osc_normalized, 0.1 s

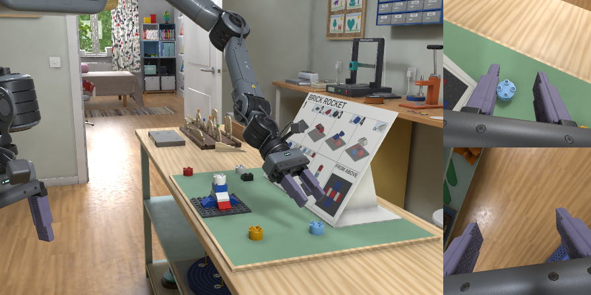R 532 -311 933, 7 10 -99, 22 -97 -8, 94. L 647 281 894, 81 -10 -58, -16 -99 -5, 44. Base. Camera 1183 -525 1235, -69 68 -23, 70 71 0

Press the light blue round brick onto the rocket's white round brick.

[0.000, 0.000, 0.000, 0.000, 0.000, 0.000, -1.00, 0.017, 0.017, -0.029, -0.018, 0.022, 0.024, 0.06, 0.000, 0.000, 0.000]
